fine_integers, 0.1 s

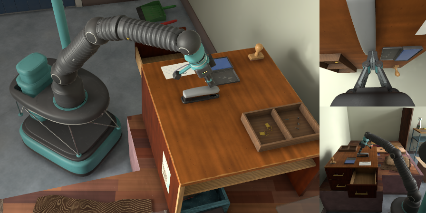R 757 79 822, 33 32 -89, -70 71 0, 0. Camera 1028 -808 1717, -32 58 -75, 86 51 3
75712,7865,82232,-10218,24875,2445,0

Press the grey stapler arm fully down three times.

75578,7698,83818,-10226,24944,2457,25
